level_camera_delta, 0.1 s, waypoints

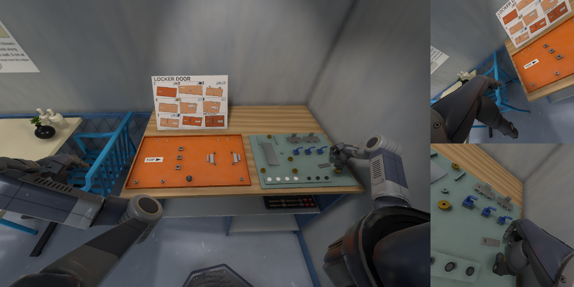R 543 612 452, -1 100 -8, 15 8 99, 21, tips 17 22 107, 17 71 108, 6 44 74, -10 41 66, -22 39 60. L -424 445 260, 0 100 0, 19 0 -98, 96, tips 15 12 123, 21 -106 124, 4 -106 125, -13 -107 122, -28 -104 102. Base. Camera 667, 0 73 68, 100 0 0

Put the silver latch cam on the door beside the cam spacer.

R500500502502490500498t500502500i500499500m500500500r500500499l501500499 L500500500500500500500 B500500500
